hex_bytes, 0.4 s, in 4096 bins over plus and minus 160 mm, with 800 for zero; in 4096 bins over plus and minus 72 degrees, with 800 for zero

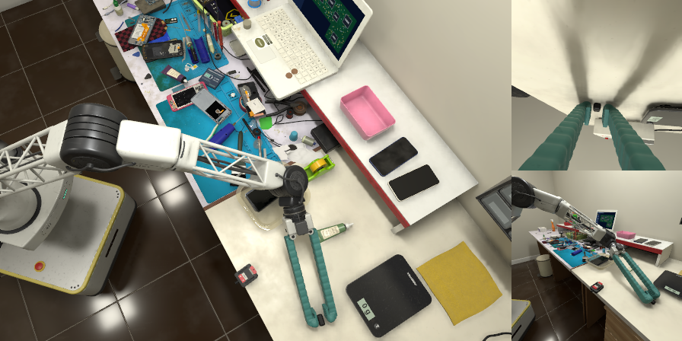R 207 1151 -11, 25 42 -87, 96 0 28, 26. Camera 1179, 1 93 36, 100 -1 0

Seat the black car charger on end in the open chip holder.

7EA7F67F1800800800EEB
